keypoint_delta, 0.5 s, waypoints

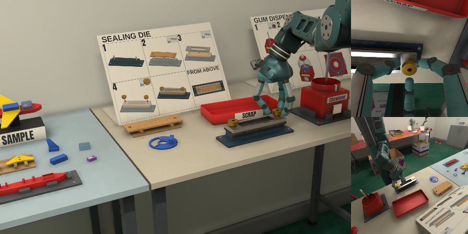R 281 447 1165, 11 99 -1, 99 -11 -1, 41, tips 0 -28 152, 25 14 153, -25 14 152. Base. Camera 517, -1 37 93, 100 4 0

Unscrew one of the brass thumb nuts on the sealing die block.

R505501510516499529464499431i499499500m500500500
